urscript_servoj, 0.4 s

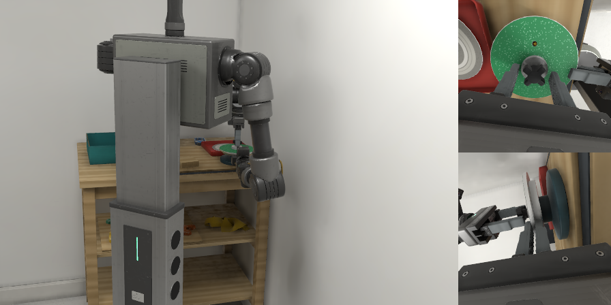R joints -1 14 -37 97 8 1 -80, 520 -55 66, 87 50 0, 0 0 -100, 6. L joints 87 -12 -113 49 -71 12 -90, 588 -14 100, 0 0 -100, -89 -45 0, 52. Torso joints 848. Base. Camera -1404 -827 651, 89 38 -27, 40 -91 4
servoj([-0.0236, 0.2398, -0.6417, 1.6872, 0.1356, 0.0250, -1.3892]) # right
rq_move(242) # right
servoj([1.5235, -0.2051, -1.9738, 0.8604, -1.2349, 0.2168, -1.5647]) # left
rq_move(134) # left
set_torso([0.848])
set_base([0.000, 0.000, 0.0000])

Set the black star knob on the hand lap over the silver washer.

servoj([-0.0231, 0.2393, -0.6417, 1.6875, 0.1357, 0.0238, -1.3896]) # right
rq_move(255) # right
servoj([1.5014, -0.2007, -1.9043, 0.8303, -1.2843, 0.1631, -0.6955]) # left
set_base([0.000, 0.000, -0.0001])
